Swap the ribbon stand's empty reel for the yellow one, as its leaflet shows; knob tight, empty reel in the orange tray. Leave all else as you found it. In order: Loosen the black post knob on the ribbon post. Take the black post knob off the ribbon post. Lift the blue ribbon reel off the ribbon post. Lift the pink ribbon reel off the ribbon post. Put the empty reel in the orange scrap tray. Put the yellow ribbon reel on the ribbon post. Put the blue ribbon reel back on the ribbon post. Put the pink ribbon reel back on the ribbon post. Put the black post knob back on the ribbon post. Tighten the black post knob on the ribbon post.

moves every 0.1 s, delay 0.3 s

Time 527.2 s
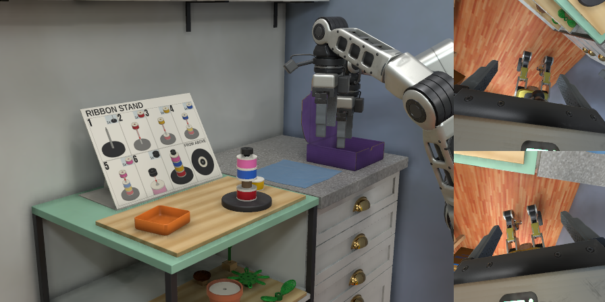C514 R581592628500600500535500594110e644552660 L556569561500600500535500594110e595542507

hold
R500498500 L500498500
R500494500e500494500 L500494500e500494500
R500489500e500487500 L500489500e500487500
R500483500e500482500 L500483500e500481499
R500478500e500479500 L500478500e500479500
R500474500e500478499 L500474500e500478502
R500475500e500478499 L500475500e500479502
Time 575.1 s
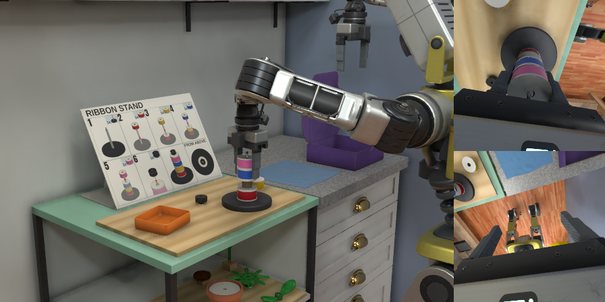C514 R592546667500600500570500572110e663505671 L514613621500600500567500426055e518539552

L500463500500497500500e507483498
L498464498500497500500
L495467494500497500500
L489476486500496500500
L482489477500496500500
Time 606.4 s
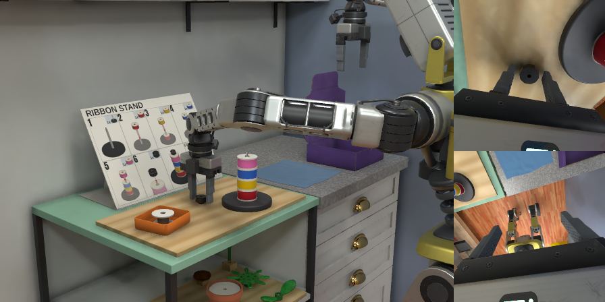C514 R592546667500600500570500572110e663505671 L482632623500600500579500439050e516557562

hold
hold
hold
L500498500
L500490500500499500500
L500479500501497500500
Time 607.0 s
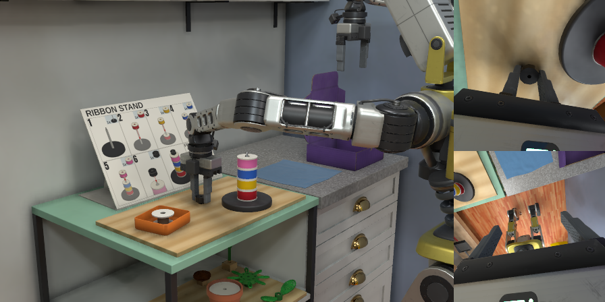C514 R592546667500600500570500572110e663505671 L482632623500600500579500439031e516558562

L500465500500495500500
L500454500500493500500
L501449501500492500500
L503448500500491500500
L511450499500491500500
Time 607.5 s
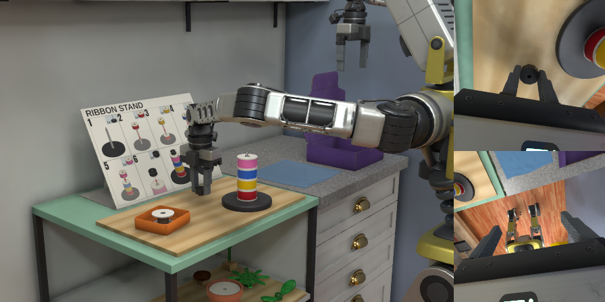C514 R592546667500600500570500572110e663505671 L482626623500600501581500442031e516553560

L522455499500490500500
L536469499499490499500e505478488
L546483498499490499500e505480485
L550494498500491500500
L547498498500493500500
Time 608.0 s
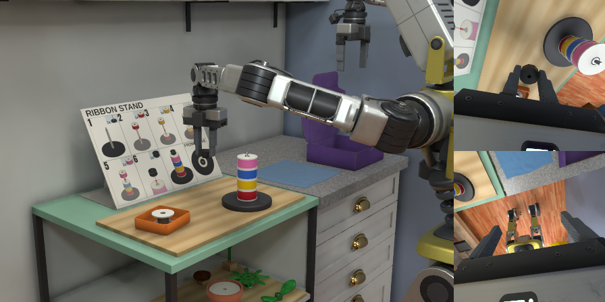C514 R592546667500600500570500572110e663506671 L487596623499600501590501457031e518541557

L537500498500495499500
L525501499500496499500
L513501500
hold
hold
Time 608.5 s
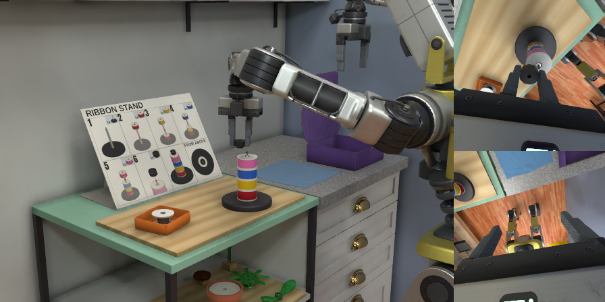C514 R593546667500600500570500572110e663506671 L511592622499600500596501471031e520534550

hold
L500503501
L501505501
L501507500
L500508500
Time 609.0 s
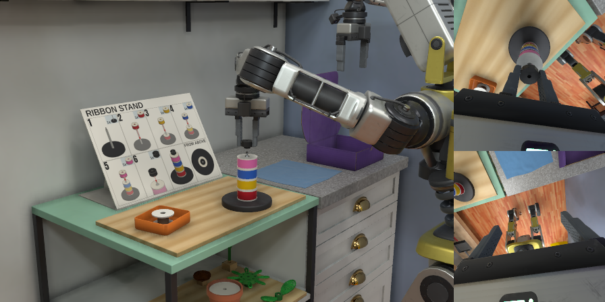C514 R592546667500600500570500572110e663505671 L514592622500600500596500473031e520533550

L499508500
L500509500
hold
L500505500500500499500
hold
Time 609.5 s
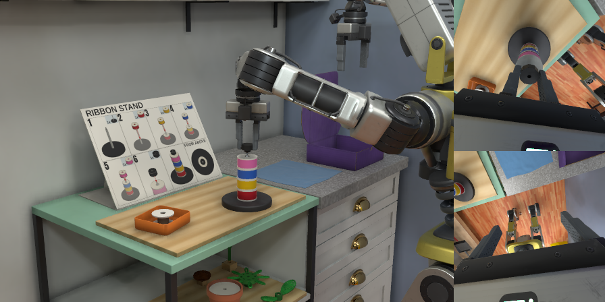C514 R593545666500600500570500572110e663505671 L514595622499600500596501473031e519534550

hold
L501502501500516500500
L501502501500533500500
L501502501500545500500
L501502501500551500500
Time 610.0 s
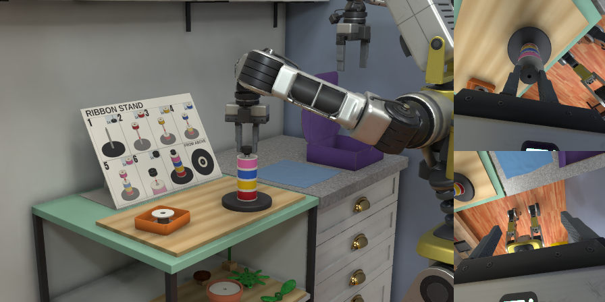C514 R592546667500600500570500572110e663505671 L514596622500600500596500473031e519535550

L501502501500555500500
L501502501500556500500e498505500
L501502501500556500500
L501502501500555500500
L501502501500555500500
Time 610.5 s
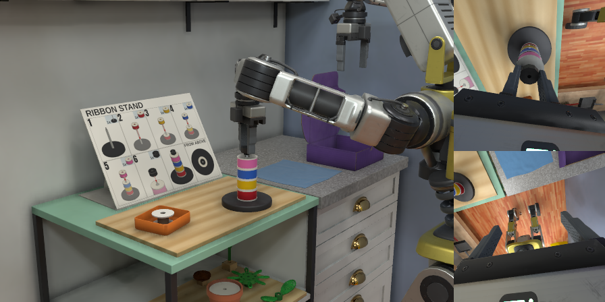C514 R592546666500600500570500572110e663505671 L514596622500600500538500408031e518538550

L501502501500556500500
L501502501500556500500e499504500
L501502501500556500500
L501502501500556500500
L501502501500556500500
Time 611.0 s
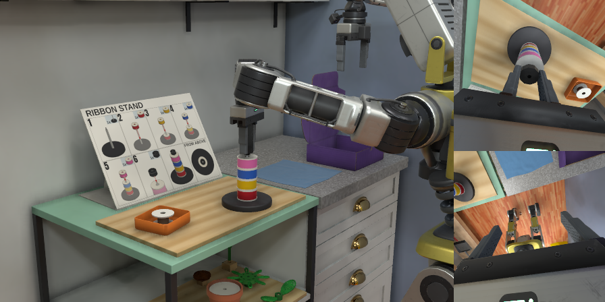C514 R592546666500600500570500572110e663505671 L514596622500600500442500419031e517542549

L501502501500555500500
L501502501500555500500e499503501
L501502501500556500500
L501502501500556500500
L501502501500556500500
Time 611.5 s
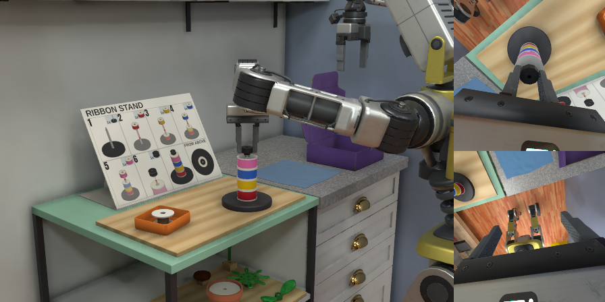C514 R592546666500600500570500572110e663506671 L514596622500600500400500506031e516544549

L501502501500556500500
L501502501500556500500e500502501
L501502501500555500500
L501502501500555500500
L501502501500555500500
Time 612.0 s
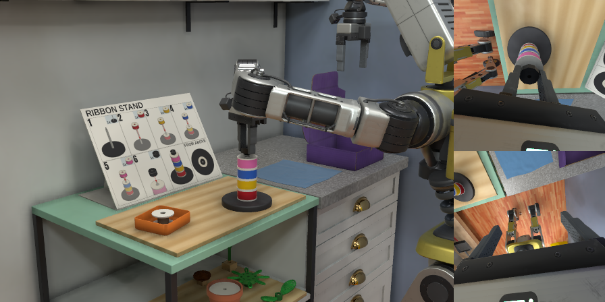C514 R592546666500600500570500572110e663505671 L514596622500600500453500588031e515547550

L501502501500549500500
L501502501500540500500
L501502501500524500500
hold
hold
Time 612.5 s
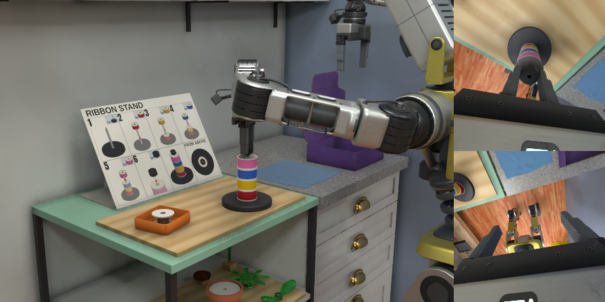C514 R592546666500600500570500572110e663506671 L514597622500600500543500590031e515549550

L501502501501501500500
hold
hold
L500500500500500500500
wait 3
L500500500500500500513
hold
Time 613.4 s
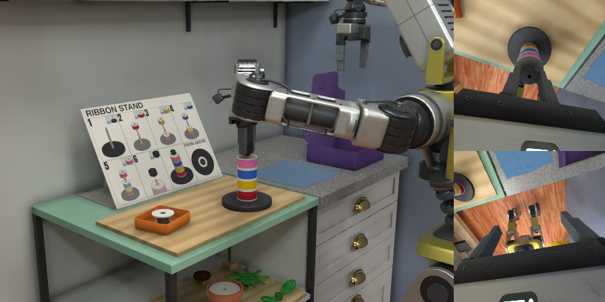C514 R592546667500600500570500572110e663506671 L514597622500600500555500583031e515549550

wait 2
L500500500500499500500
L500501500500488500500
L501501501500472500500
L501501501500458500500
L501500500500450500500
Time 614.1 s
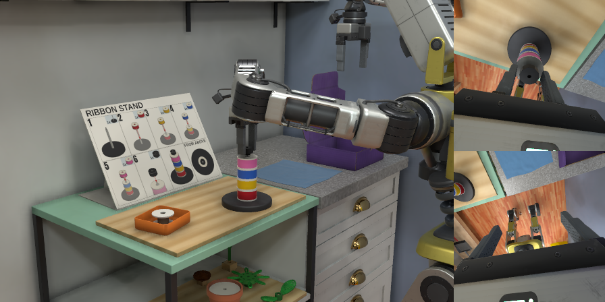C514 R592546667500600500570500572110e663506671 L514597622500600500555500584044e515549550

L500500500501447500500
L500500500501446500500e501494498
L500500500500445500500
L500499500500445500500
L500500500500445500500
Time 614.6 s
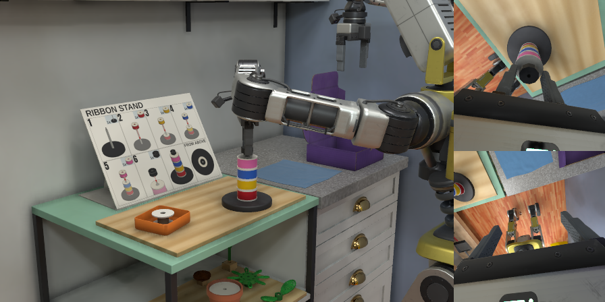C514 R592546667500600500570500572110e663506671 L514597622500600500483500598044e515549550

L500500500500446500500
L500500500500446500500e502493500
L500500500500445500500
L500499500500445500500
L500499500500445500500
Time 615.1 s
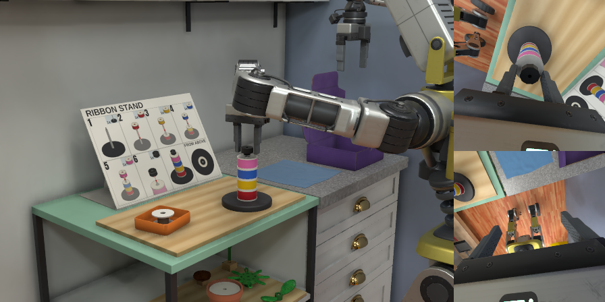C514 R592546667500600500570500572110e663506671 L514597622500600500407500537044e515547550

L500500500500445500500
L500500500500446500500e502493499
L500500500500446500500
L500500500500445500500
L500500500500445500500
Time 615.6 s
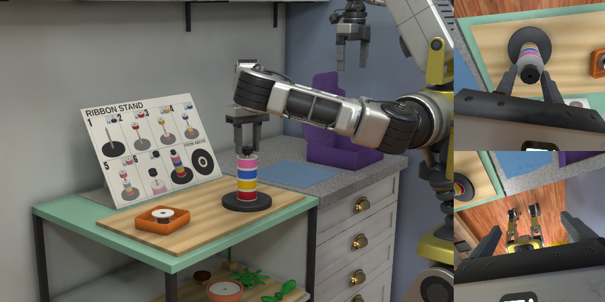C514 R592546667500600500570500572110e663506671 L514597622500600500420500441044e516544550

L500500500500446500500
L500500500500446500500e502493500
L500500500500445500500
L500499500500445500500
L500500500500446500500
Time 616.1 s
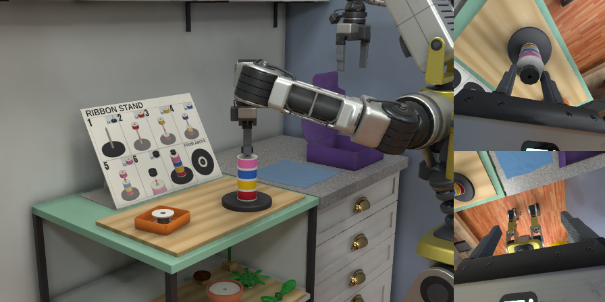C514 R592546667500600500570500572110e663506671 L514597622500600500507500400044e517541550

L500500500500451500500
L500500500500458500500e503492501
L500500500500474500500
L500499500500490500500
hold
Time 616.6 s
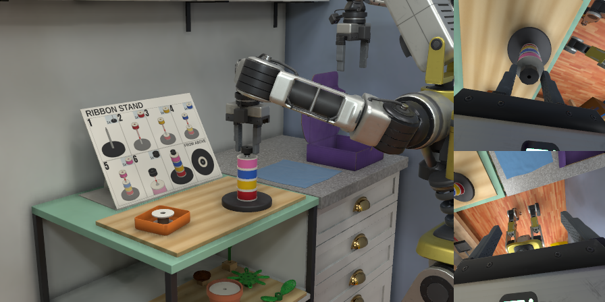C514 R592546667500600500570500572110e663506671 L514596622500600500587500451044e518538550

hold
L500500500500500500476
hold
hold
hold
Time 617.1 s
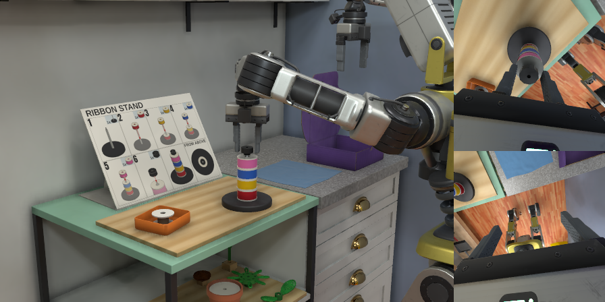C514 R592546667500600500570500572110e663506671 L514596622500600500596500473044e519536550

L501500500500501500500
L501500500500513500500
L501501500500529500500
L501501500500542500500
L500501500500550500500
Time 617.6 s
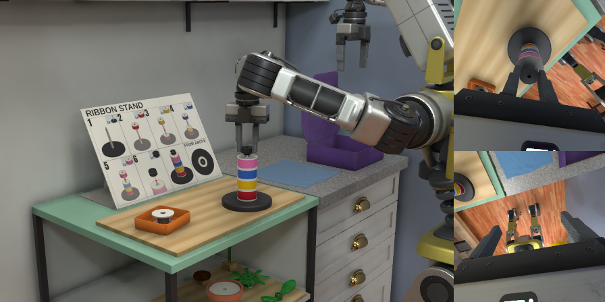C514 R592546667500600500570500572110e663506671 L514596622500600500596500471031e519536550

L500501500500554500500
L500501500500555500500
L500501500500555500500e499504500
L500501501500554500500
L500501501500554500500
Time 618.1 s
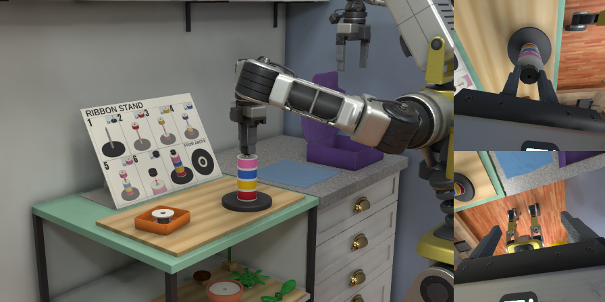C514 R592546667500600500570500572110e663506671 L514596622500600500541500409031e517540550

L500501501500555500500
L500501501500555500500
L500501501500555500500e499503500
L500501501500555500500
L500501502500555500500
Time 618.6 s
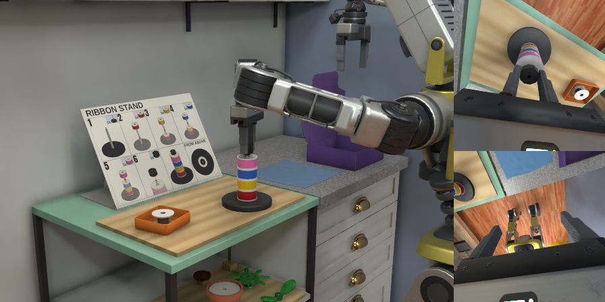C514 R592546666500600500570500572110e663506671 L514596622500600500454500411031e517543549

L500501502500555500500
L500501502501555500500
L501501502501555500500
L501501502500554500500e500501501
L501501502500554500500
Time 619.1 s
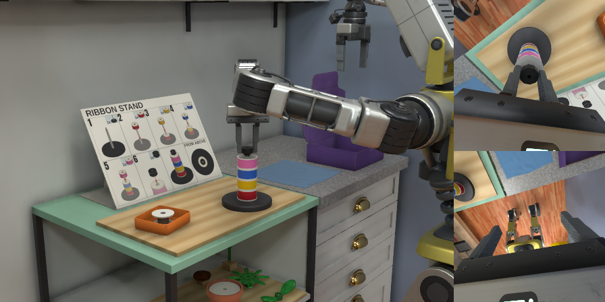C514 R592546666500600500570500572110e663506671 L514596621500600500400500503031e516545550

L501501502501555500500
L501501502500555500500
L502501502500555500500
L502501501501555500500
L502501501500555500500e500501500
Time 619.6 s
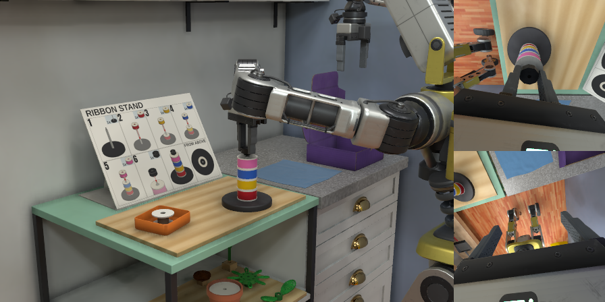C514 R592546666500600500570500572110e663506671 L514596622500600500449500586031e515547550

L502501501500550500500
L502501501500542499500
L502501501500526500500
L502501500501511500500
hold
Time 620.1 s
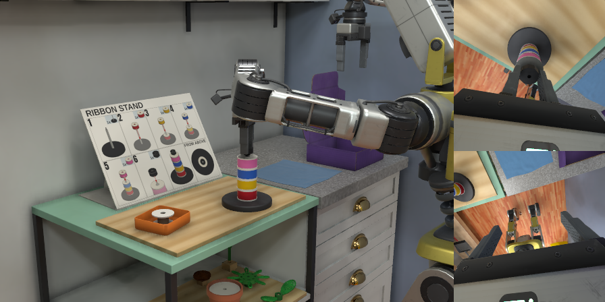C514 R592546667500600500570500572110e663506671 L514596622500600500542500591031e515549550

hold
L500500500500500500500
hold
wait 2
L500500500500500500513
hold
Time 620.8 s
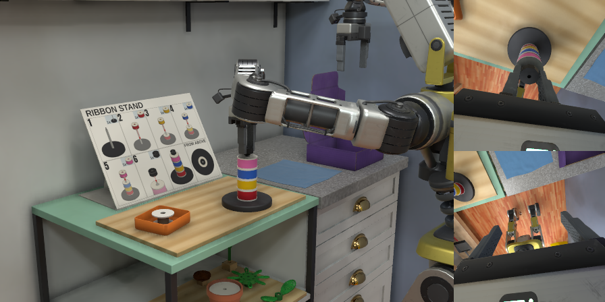C514 R592546667500600500570500572110e663506671 L514596622500600500557500582031e515550550

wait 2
L500500500500499500500
L501500500500489500500
L501500500500474500500
L501501500500461500500
L501501500501452500500
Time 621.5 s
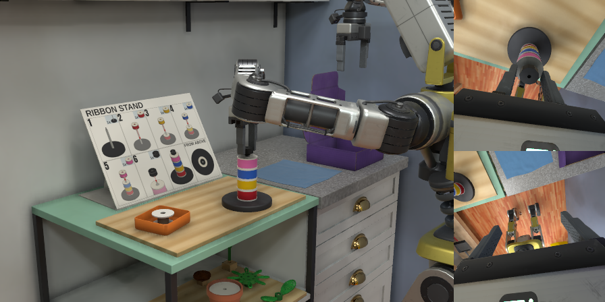C514 R592546667500600500570500572110e663506671 L514596622500600500556500583044e515550550

L500500500501447500500
L500499500500445500500e501495499
L500500500500445499500
L500500501500445500500
L500500500500445500500e501495500
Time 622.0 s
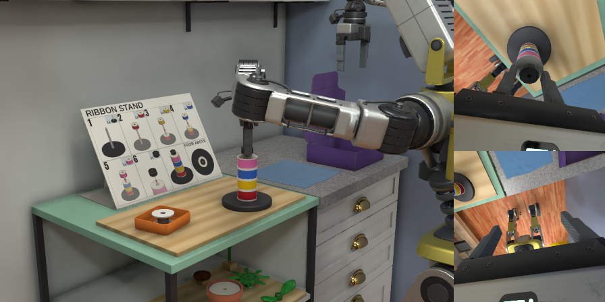C514 R592546667500600500570500572110e663506671 L514597622500600500487500599044e515549550

L500500500500446500500
L500500500500446500500
L500500500500445500500e502493499
L500500500500445500500
L500500500500445500500
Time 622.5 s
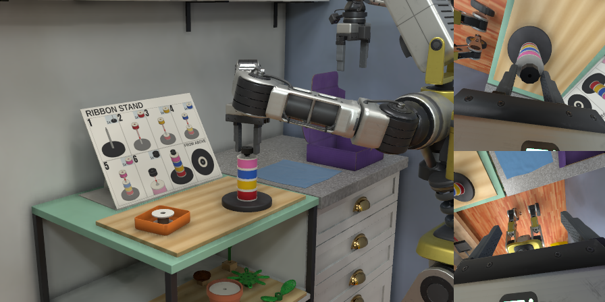C514 R592546667500600500570500572110e663506671 L514597622500600500413500550044e515547550

L500500500500445500500
L500500500500446500500
L500500500500446500500
L500500500500445500500e502493500
L500500500500445500500
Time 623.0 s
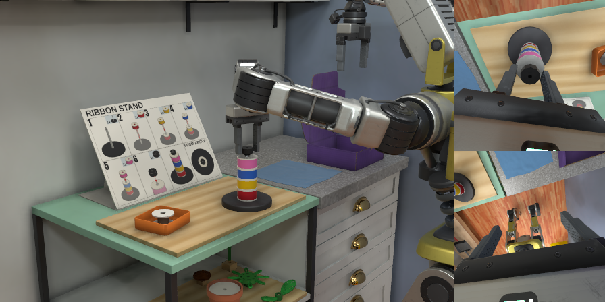C514 R592546667500600500570500572110e663506671 L514597622500600500417500444044e516544550

L500500500500446500500
L500500500500446500500
L500500500500445500500
L500500500500445500500e503492501
L500500500500446500500
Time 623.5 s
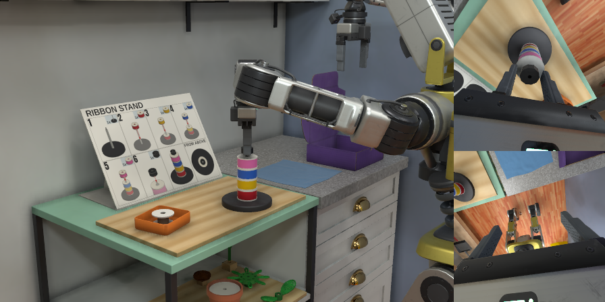C514 R592546667500600500570500572110e663506671 L514597622500600500503500400044e517541549

L500500500500450500500
L500500500500456500500
L500500500500470500500
L500500500500487500500
hold
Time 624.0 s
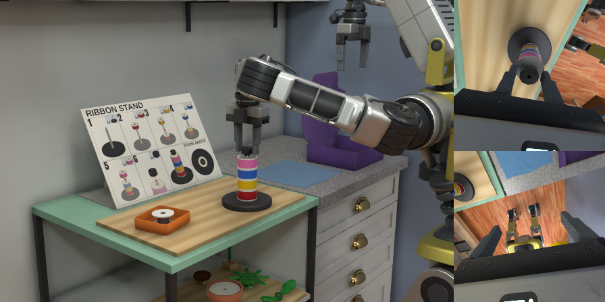C514 R592546667500600500570500572110e663506671 L514597622500600500585500448044e518538550

hold
L500500500500500500476
hold
hold
hold
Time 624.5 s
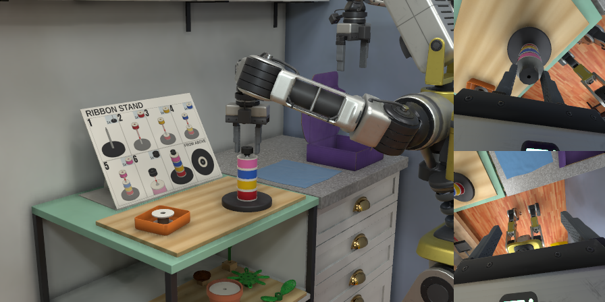C514 R592546667500600500570500572110e663506671 L514597622500600500596500473044e518537550

L501500500500504500500
L501500500500517500500
L501500500500533500500
L500500500500545500500e499502500
L500500500500551500500
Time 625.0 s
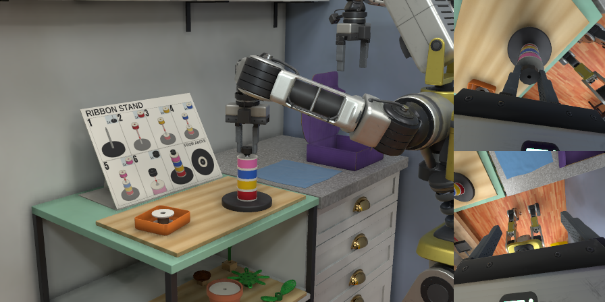C514 R592546667500600500570500572110e663506671 L514597622500600500595501468031e518538550

L500500500500554500500
L500500500500555500500
L500500500500555500500
L500500500500554500500
L500500501500554500500
